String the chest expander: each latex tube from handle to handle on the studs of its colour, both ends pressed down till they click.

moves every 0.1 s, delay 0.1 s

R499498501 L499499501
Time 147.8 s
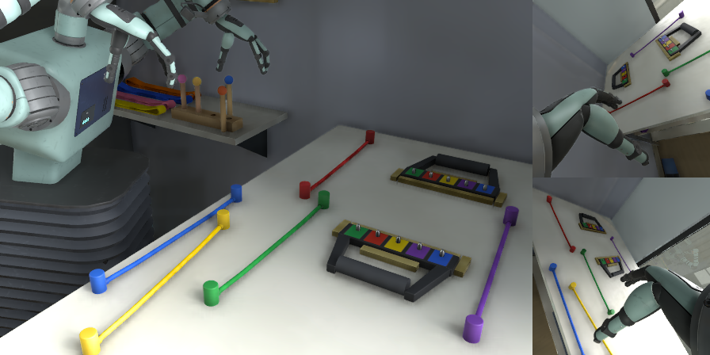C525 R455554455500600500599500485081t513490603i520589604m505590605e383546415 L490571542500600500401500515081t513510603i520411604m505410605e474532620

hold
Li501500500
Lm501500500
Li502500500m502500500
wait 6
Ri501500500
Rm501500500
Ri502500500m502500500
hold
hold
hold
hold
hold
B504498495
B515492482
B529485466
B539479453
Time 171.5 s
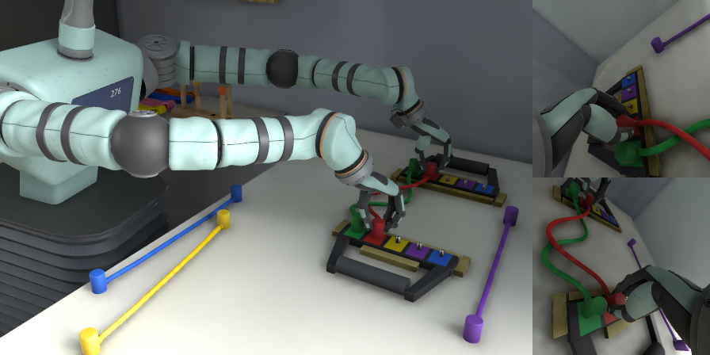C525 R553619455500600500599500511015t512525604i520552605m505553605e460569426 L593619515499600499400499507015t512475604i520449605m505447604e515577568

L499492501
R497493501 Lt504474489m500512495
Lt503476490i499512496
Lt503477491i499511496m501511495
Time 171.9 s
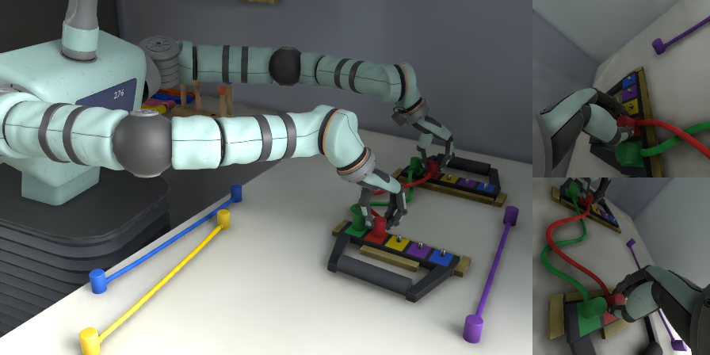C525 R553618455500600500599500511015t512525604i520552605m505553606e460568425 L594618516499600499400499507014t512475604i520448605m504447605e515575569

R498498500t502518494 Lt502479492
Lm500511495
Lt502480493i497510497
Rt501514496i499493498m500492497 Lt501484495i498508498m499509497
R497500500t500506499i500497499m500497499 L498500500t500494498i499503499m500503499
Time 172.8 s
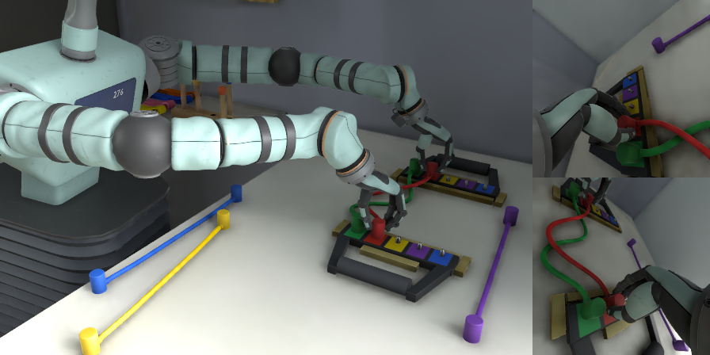C525 R553618455500600500599500511020t512522605i520554606m505555606e460568426 L593618516499600499400499507020t513478604i521446606m506444606e515576569

R494474497t500496500i500506500m500505500 L494473498500501500500t500504499i500494499m500495499
R482470490t501490500i500511500m500510500 L482469493500504500500t500510500i500489499m500490499
R469471482t501487500i500514500m500513500 L468471487501508499500t500512500i499486500m500487500
R460480476t501491500 L459480483501511500500
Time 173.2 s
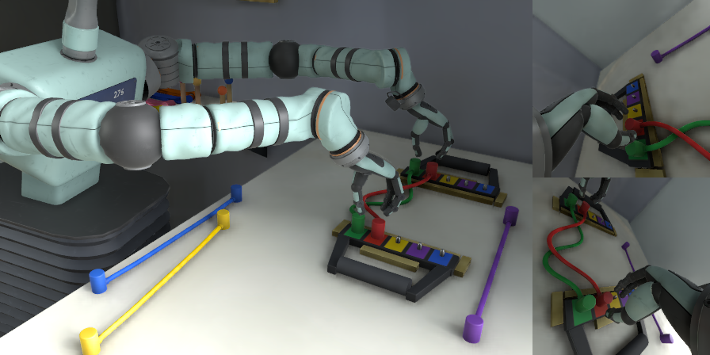C525 R544606449501600500599499510042t512512605i520567606m505567606e454561417 L584606512500600499401500515042t513487604i521433605m506433605e514571573

R456490473e469489462 L455490481500513500500i499495500
R455497471e465491464 L455496480500513500500
R455498472 L454498481500512501500
R454499472 L453500481500513501500
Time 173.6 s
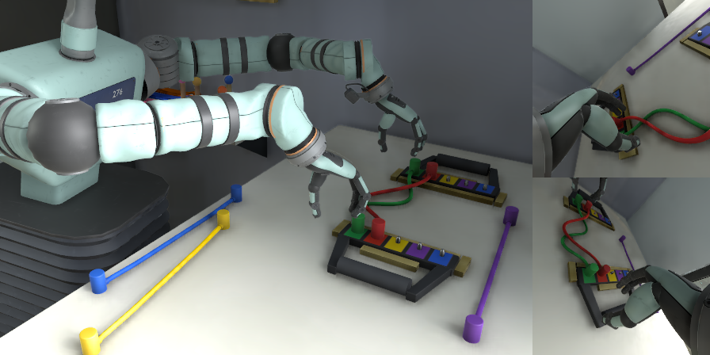C525 R524605437501600500599499510048t513509605i520570606m505570606e438556400 L564605504500600499406501534048t513491604i520431605m506430605e513570580

R454500472 L453500481500513501500
R454499472 L454499480500513501500
R454499472500501501500 L454499480500513501500
R455499472 L453499480500513501500
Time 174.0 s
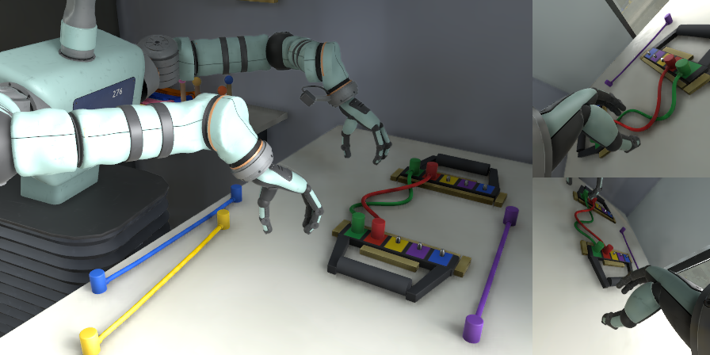C525 R507605426501600500600499510048t513509605i520570606m505570606e417555389 L547605496500600500413501550048t513491604i520431605m506430605e513569582

R455500473 L454499481500513501500
R455499473 L454499481500513501500
R455499472 L454499481500513501500
R455499472 L454499481500513500500
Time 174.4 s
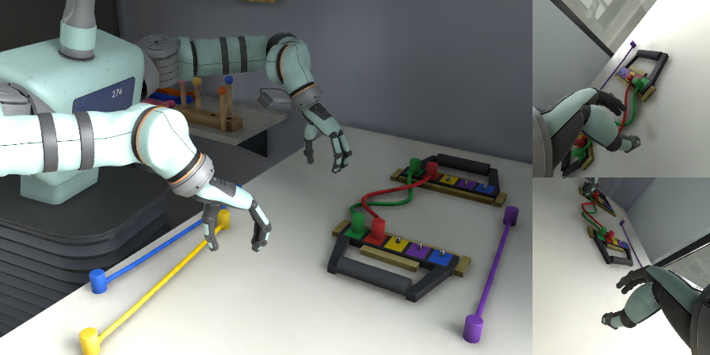C525 R487605414501600500600499509048t513509605i520570606m505570606e394553385 L526605488500600500425500566048t513491604i520431605m506430605e513569578

R455499473 L454499481500513500500
R455499473500501501500 L455499482500512501500
R455499473 L455499482500512501500
R455499473 L455499482500513500500
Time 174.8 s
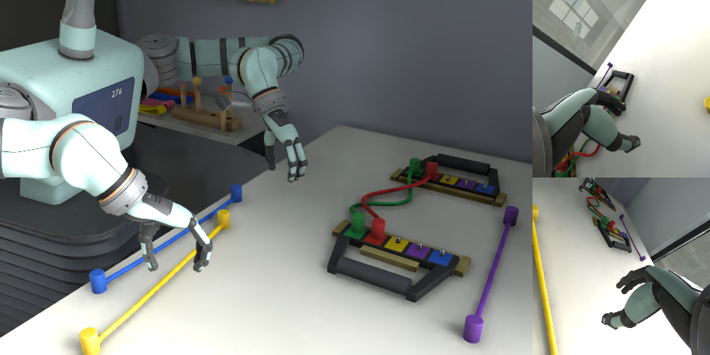C525 R467605402501600500600499509048t513509605i520570606m505570606e371550389 L506605479500600500439500579048t513491604i520431605m506430605e514569569

R456501473 L455501482500513500500
R458506474e464497517 L457506483500512501500
R460512476e471501515 L460512484500511501500
R472517483 L472518489499508500500
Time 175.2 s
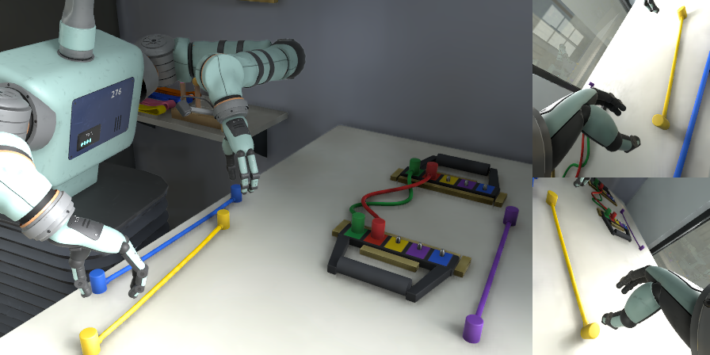C525 R447609389501600500600499509048t513509605i520570606m505570606e354548397 L485610471501600500456500590048t513491604i520431605m506430605e514571556

R485520491 L485520495499504500500
R494513498 L494513499500502501500
L498504501
R499499501
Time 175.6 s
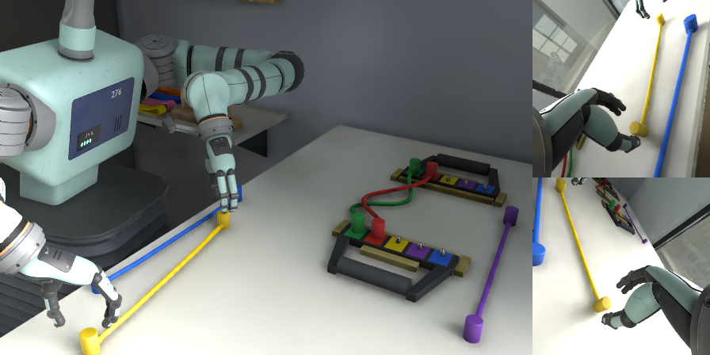C525 R444615388500600500600500509048t513509605i520570606m505570606e353548398 L483615470500600500459500591048t513491604i520431605m506430605e514576554

hold
hold
hold
R501498502 L501499502
R501497503 L502499502
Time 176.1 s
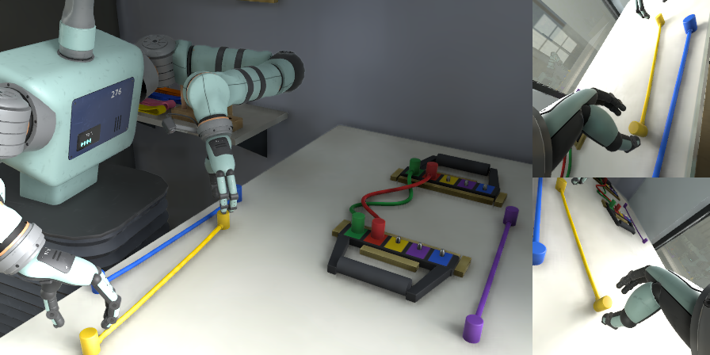C525 R444615388500600500600500509048t513509605i520570606m505570606e353548398 L483615470500600500459500591048t513491604i520431605m506430605e514576554

L501498502
hold
hold
hold
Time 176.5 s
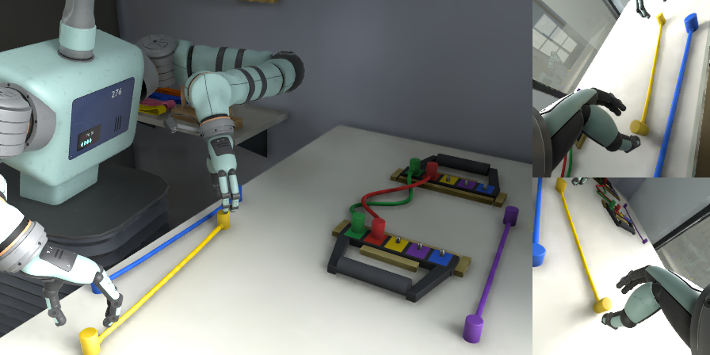C525 R444614388500600500600500509048t513509605i520570606m505570606e353548398 L483615470500600500458500591048t513491604i520431605m506430605e514576554

R500508502500501500500t500506500i500496500m501495500 L499508501t500494500i500505500m499505500
R500518502t500511500i500490500m501489500 L498517500t500489500i500510500m499510500
R500518502t500513500i500488500m500487500 L499517500t500487500i500512500m500512500
R499513501t500512500i500487500m500487500 L499513501t500489500i500512500m500512500
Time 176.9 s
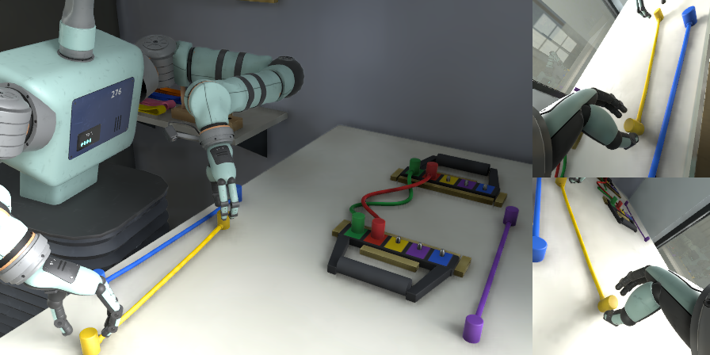C525 R445621388500600500600500508029t513518605i520561606m506560606e355548397 L483621470500600500458500591030t513482604i520439605m505439605e513580554

R499506502500500500500t500510500i500494500m500493500 L498507502499500499500t500491500i500510500m500511500
Rt500504499i500493499m500494499 Lt500498500i500505500m500505500
Rt500505498i499496499m500496498 Lt500497499m500502499
Rt502516494i498491497m499490495 Lt502484494i499506497m500507496
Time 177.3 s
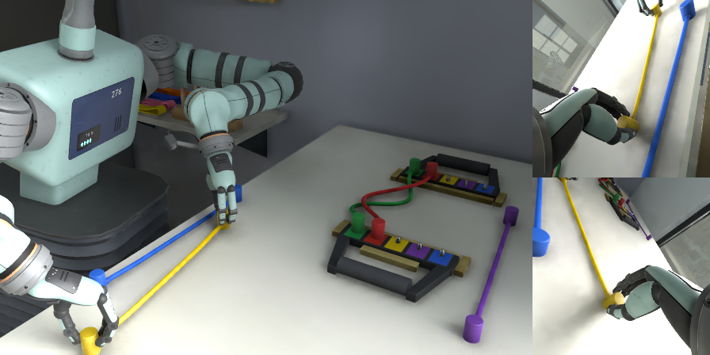C525 R444623389500600500600500508017t513523605i520554606m506553606e356548396 L483623470501600500458501591018t513477604i520447606m505446606e513582555

Rt503527488i498487495m499487493 Lt503472488i498512495m499513493
R500496501 L500496501t504471487i498514494m499514493
R500484502t503528488i498486495m499485494 L499485500t503474489i498514495
R500471503i497485495m499485493 L499471500t502481493i498510497m500512495
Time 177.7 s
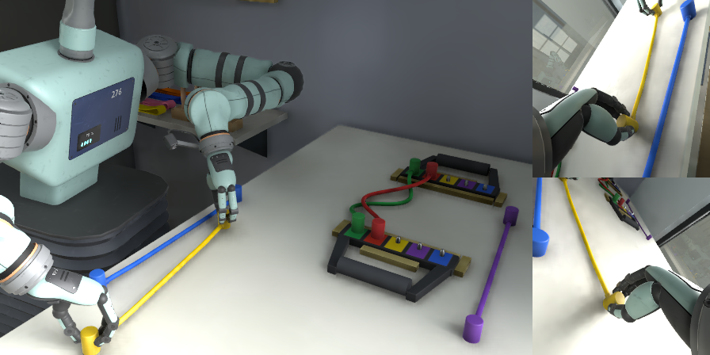C525 R445620389500600500600500508014t513526604i521553605m504553605e355548397 L483620469501600500458501591014t513474603i521448605m505446605e513580554

R503460506500500500500t503527488m500485493 L502459503
R508454510t502522491i498487495m501489494 L507454509m500511496
R519462520500499500500m501488495 L517463520500499501500t501482494i498509497
R529475529500498500500t501521492i498488496m501489495 L528476530500498501500t501483494m500510496
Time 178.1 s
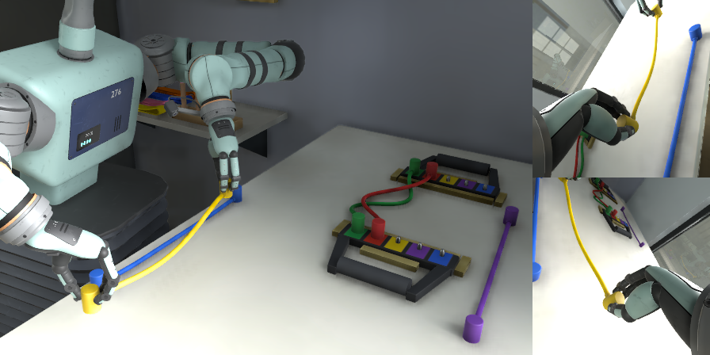C525 R449603393500600500600500508014t513526604i521553605m504552605e355547397 L487603473500600499458501591015t513474604i520448605m505446605e514567560

R535486535500497500500t501519493m501490496 L534487536500497500500t501481493i498510497m500511495
R537494537500497500500i498490496 L535494538500497500500t502479492i498511496m500512495
R537497537500498499500t500518494m500490496 L535497537501497500500t502477491i498512496m500513494
R536498537500498499500t500517494i498490497m500491496 L535498537
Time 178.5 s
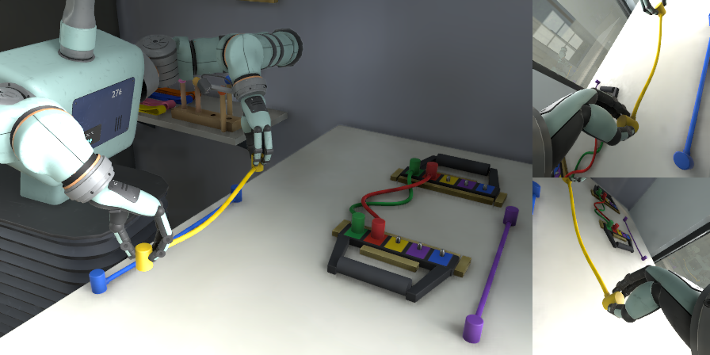C525 R468600410499600500599501513015t513525604i521553605m506552606e371549389 L505600491500600500454500589014t513474604i521448605m506446605e513567581

R535498537501497499500e552507489 L535499538500498499500
R536498537501497499500t501517494i498491497e555505494 L535499538500497499500t502478491i497511496
R536498537500498500500 L535499538500497500500
R536499537500498500500 L535499537500497500500t502479492i498510496m499512495
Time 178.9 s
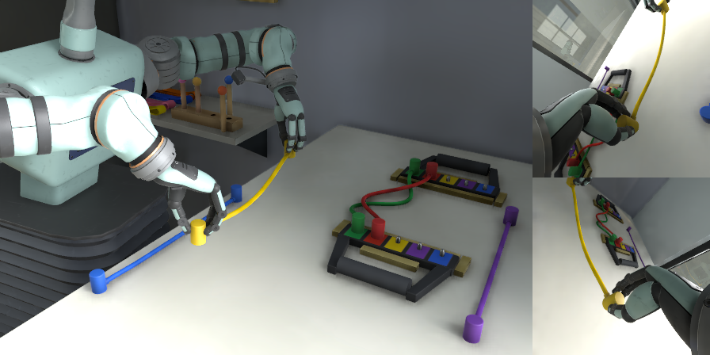C525 R483600424499600500599501516015t512525604i521553605m506553606e395552385 L519600505500600499451501587015t513475604i520448605m506446605e506567600

R536498537500497499500 L535499537500497500500i498510496
R536498536500497499500 L535498537501497500500
R536499536500498499500 L534498537
R536499536500498499500t502518494m499490496 L534499537500498500500
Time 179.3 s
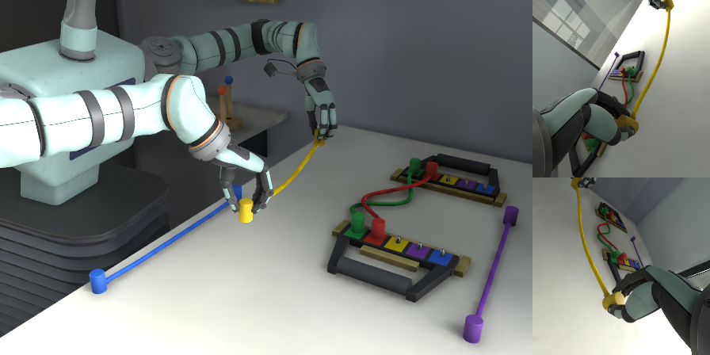C525 R502600443499600500598501520015t512525604i521553605m506553606e418554390 L537600524500600500447500585015t513475604i520448605m505446605e499566611

R536498536500497499500 L534499536500497499500
R536499535500497499500e544501527 L533498535500497499500
R535499535500498499500 L533498534500497500500
R535499536500498499500 L533498533
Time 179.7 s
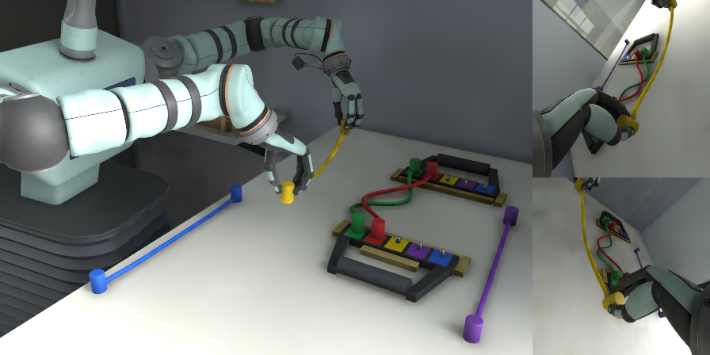C525 R516600457499600500597501524015t513525604i521553605m505552606e438554401 L552600537500600499444501583015t513475604i520448605m505446605e495565615

R535499535501498499500 L532499533501498499500
R534499533501497499500 L531499532501497499500
R527499527 L525498526
R519498519500499499500 L518497519500498499500
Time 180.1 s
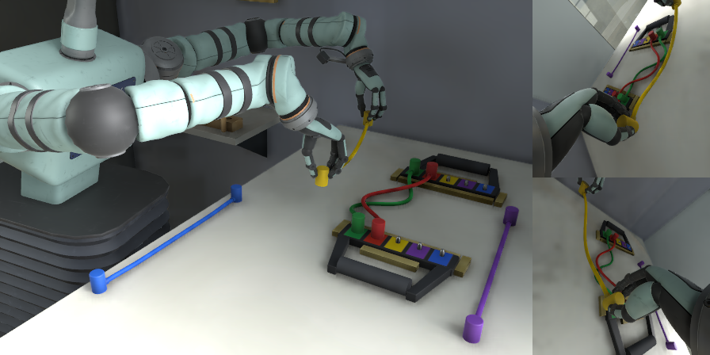C525 R533600473499600500596501527015t513525604i521553605m505552606e453556416 L567600552500600499442500581015t513475604i520448605m505446605e496567615

R510498509 L508497510
hold
Lt501482493i498509497m499511495
Rt503518494i497490497 Lt501486496i499507498m500509497
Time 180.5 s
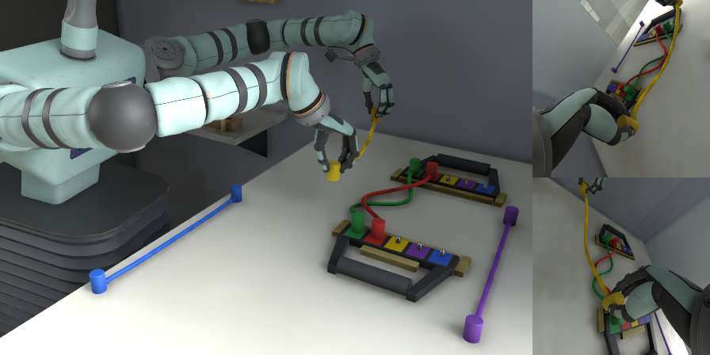C525 R534600474499600500596501527015t513525604i521553605m505552606e455557419 L568600554500600499441501581015t513475604i520448605m505446605e496567615

hold
Lt501485495m500509496
R498499499 L498498499
R497499498
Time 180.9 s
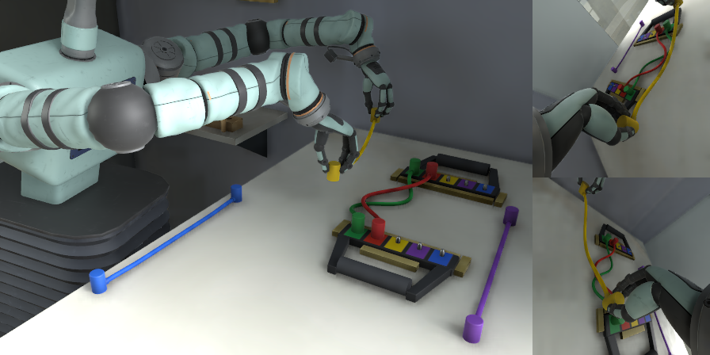C525 R534600474499600500596501527015t514525604i520553605m505552606e455557419 L568600554500600499441501581015t513475604i521448605m505446605e496567615

R498498498
L498498499t502483495m500510496
L498498499
Rt501517494m500491496
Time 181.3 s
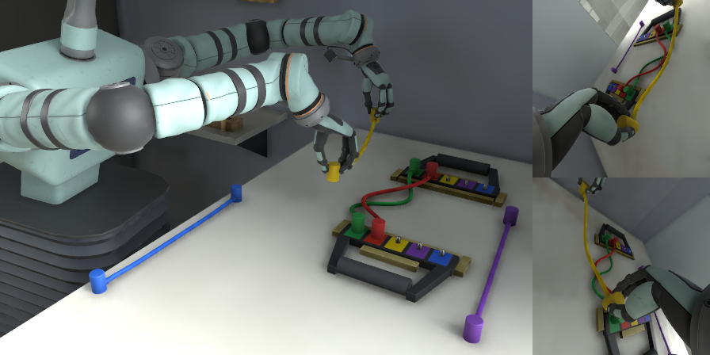C525 R534600474499600500596501527015t514525604i520553605m505552606e455557419 L568600553500600499441501581015t513475604i521448605m506446605e496567615

Li498507497
Lt502484494m499509496 B503501497
B513504490
Rt500518494 B527509480
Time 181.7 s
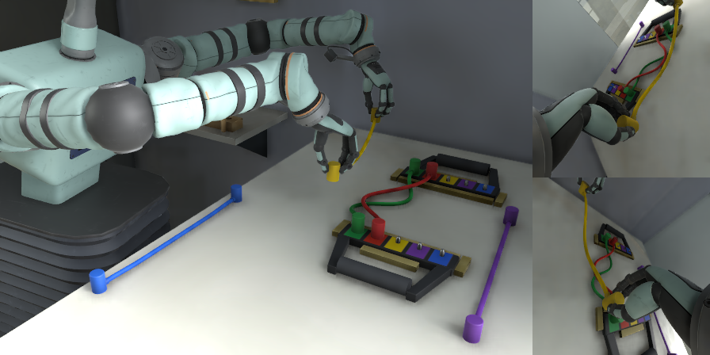C525 R536599470500600500597500525015t514525604i520553605m505552606e456557418 L571599549501600499442501582015t513475604i520448605m505447605e500567613

Lt502482494i498508498m499510496 B538512471
Lt502481493i498509497m499511495 B545514465
Lt502480493 B548514464
Lt502481493 B545514466
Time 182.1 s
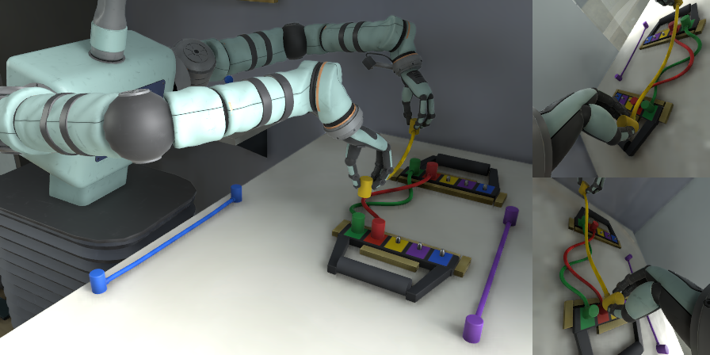C525 R551601454499600500599501516015t513525604i520553605m505552606e465557409 L593601529500600499450500587015t513475604i520448605m504447605e528567598

B537512471
B525508480
B512503491
hold
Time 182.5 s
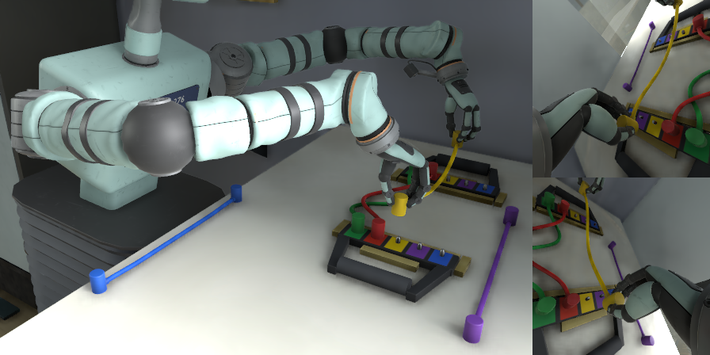C525 R558601442499600500599501510015t513525604i520553605m505552606e469556403 L605601515500600500456500590015t513475604i520448605m504447605e544567589

Lt501482494
hold
hold
hold
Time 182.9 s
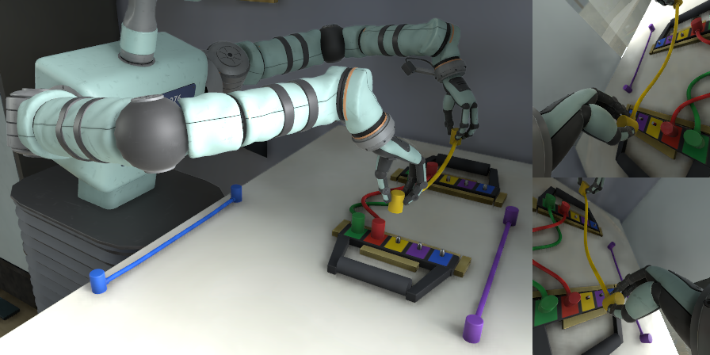C525 R557600443500600500599500510015t513525604i520553605m505552606e469557403 L604600515500600499456501590015t513475604i520448605m504447605e544567588

Lt501482494i498508497m501510496
hold
hold
hold
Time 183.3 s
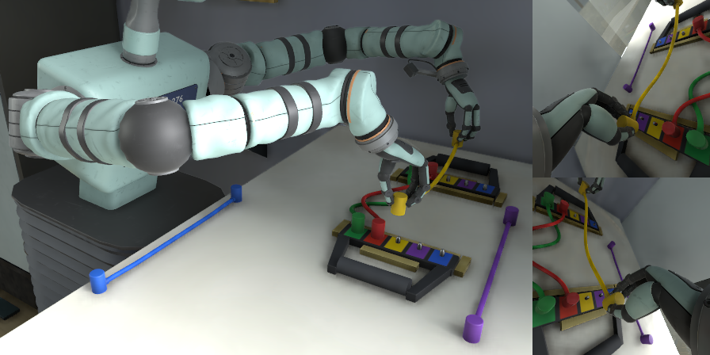C525 R557600443499600500599501510015t513525604i520553605m505552606e469557403 L604600515500600499456501590015t513475604i519448605m506447605e544567588

hold
hold
R503509507 L495509494t501482494i499507498m499509496
R506520514 L490519489
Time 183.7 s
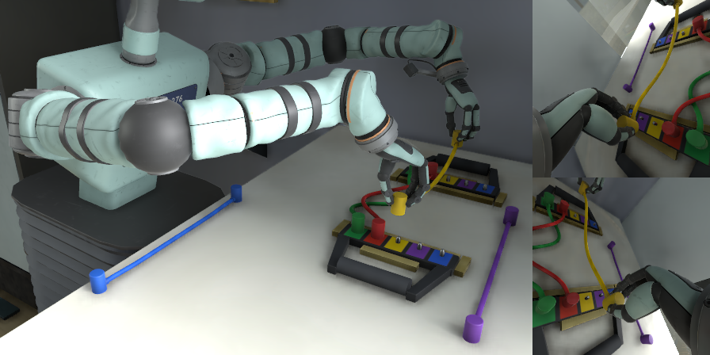C525 R559603445499600500599501510015t513525604i520553605m505552606e470558404 L603603513500600499456501590015t513475604i520448605m505446605e544568588

R506524515 L491524489
R505523512 L493523490t501483494i499508497m500510496
R502520506 L494520494
R499516502 L496516498
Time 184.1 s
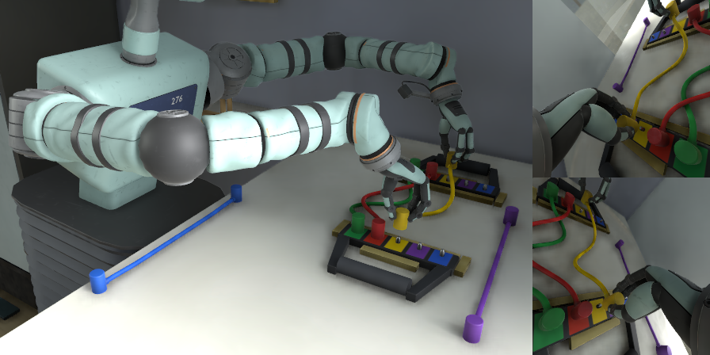C525 R561614449499600500599501510015t513525604i520553605m505552606e474564407 L601614510500600499456501590015t513475604i520448605m505446605e545572588

R498512500 L498512500
R498511500 L499510500
R498512500 L499512500
R499514500 L499514500
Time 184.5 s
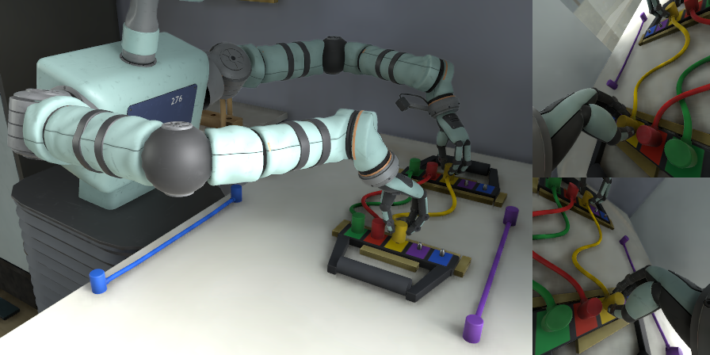C525 R561619449500600500599500510015t512525604i520553605m505552605e474567407 L601619510501600499456501590015t512475604i520449605m505446605e545574588

R499513499 L499513500t502479492i498509497m499511495
R499506499 L500506500t503476490i498510496m499513494
R500499499t502520493i498489496m500490495 L500499500t504472488i498512496m499516493
R500492499t502521492m500489495 L500492500t504471487i498513495
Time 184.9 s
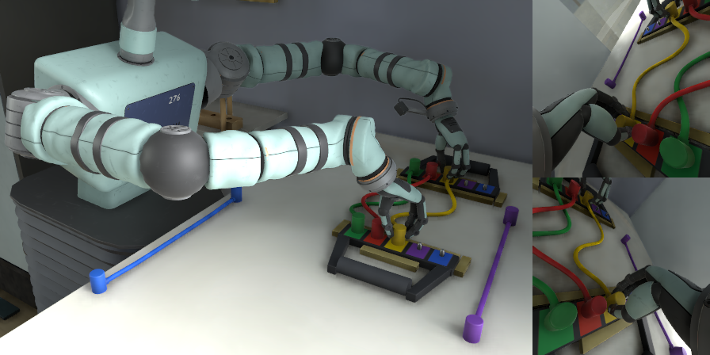C525 R561619449500600500599500510015t512525604i520552605m505552605e475568408 L601619510501600499456501590014t512474604i520449604m504447604e545575588

R499491499t502522492i498488496 L500491500
Lt503472487
L497493501t503474489i497511496m500514494
Rt502521493i498489496 Lt502476490i497510496
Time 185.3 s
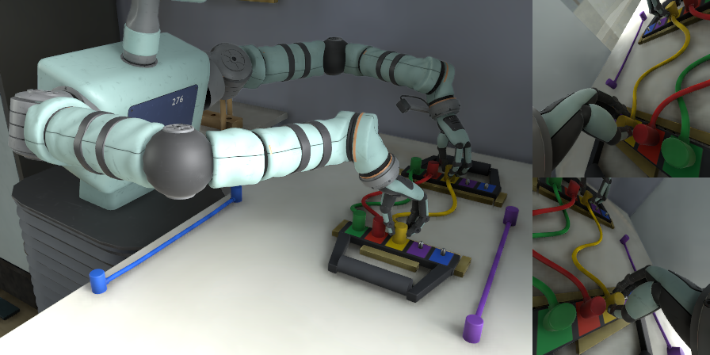C525 R561618449499600500600501510015t512524604i520552605m506552605e474567407 L601618510500600499456501590014t513474604i521449604m504447605e545574588

Lt502478491i497509497m501513494
Rt502520493i498490496m499491496 Lt502479492i498509497
Lm500512495
Rt501514496i498494498m499494498 L498498499t501485495i499506498m499509497
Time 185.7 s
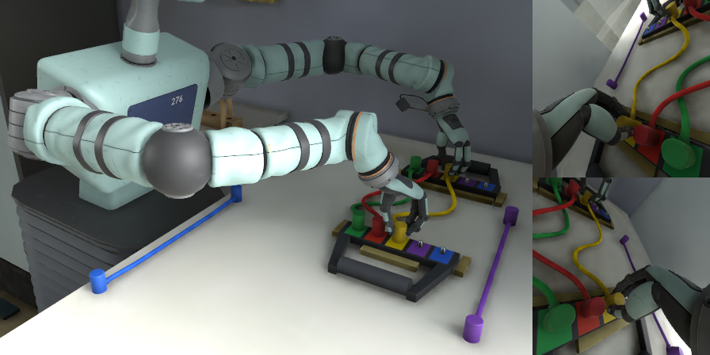C525 R561618449499600500599501510015t512524604i520552605m505552605e474567407 L601618510500600499456501590015t512475604i520449605m506446605e545574588

R498501500t500504499i499498499m500498499 L498500500t500495499i499502499m499503499
R499503500t500499500i500501500m501500500 L498502500t500501500i500499500m500499500
Rt500499500m501501500 Li500499500
R498496500t500498500i500501500m500502500 L499496500t500501500i500498500m500498500
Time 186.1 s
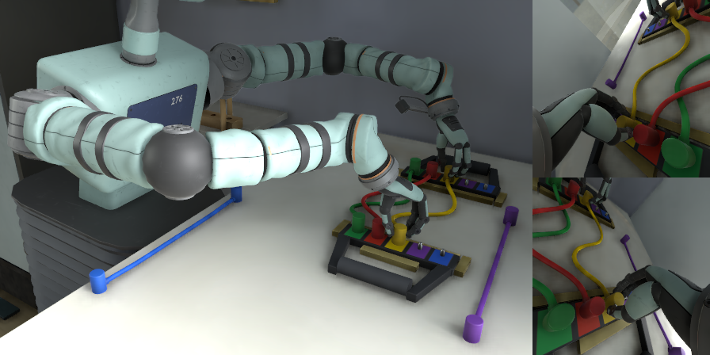C525 R561619449499600500599501510019t512522605i520554605m506553606e475567407 L601619510500600499456501590019t512477604i520447605m505444606e545574588

R498484499t500498500i500502500m500503500 L499484499t500502500i500498500
R499473494500501499500t500494500i500506500m500507500 L500473496500499500500t500506500i500494500m500494500
R503470480500503498500t500490500i500512500m500512500 L505469486500495500500t500513499i500488500m500489499
R506473466500505496500t500489500i500513500m500513500 L510472476500492500500t501513500i500486500m501488499
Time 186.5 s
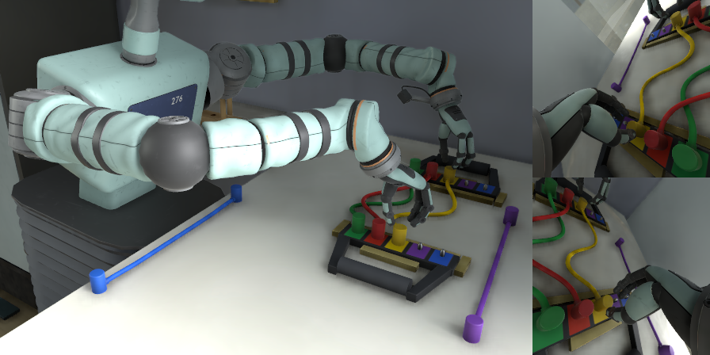C525 R562610445501600500600499508031t512517605i520560605m506561606e473563406 L602609507500600499453501588031t512483604i520440605m505438605e546572585

R509483455500506495500e491496490 L514482469501491500500t501508500
R510492452500507494500 L515491466500490500500m500496500
R510496451500508494500 L515496466500489499500
R510498451499508494500 L515498466500489499500
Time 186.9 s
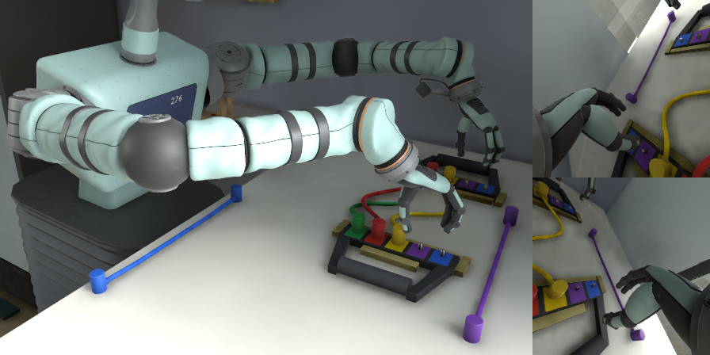C525 R567605424509600500600491497047t512509605i520569605m506569606e469563401 L609605493499600500440500580048t513491604i520431605m505430605e552572570

R510498452499507494500 L515499466500489499500
R509501452500507494500 L515502466500489499500
R509507453500507494500 L515508467500490499500
R508514458499506495500 L513514471500491499500
